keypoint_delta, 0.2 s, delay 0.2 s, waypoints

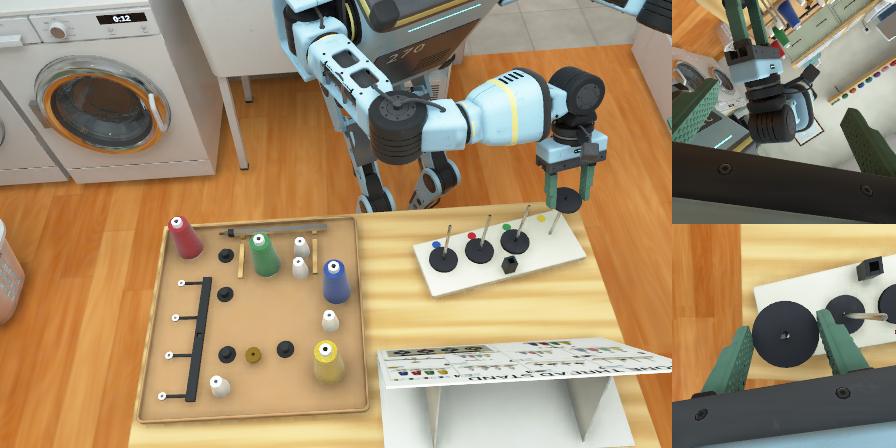R 388 860 621, 10 91 -41, -97 0 -25, 57. L 541 690 645, -91 38 -15, -19 -73 -65, 110. Base. Camera 1008, -5 83 56, 100 6 0

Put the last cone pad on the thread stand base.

R500544502490499494509497498 L500499500501502500501502500 B500500500
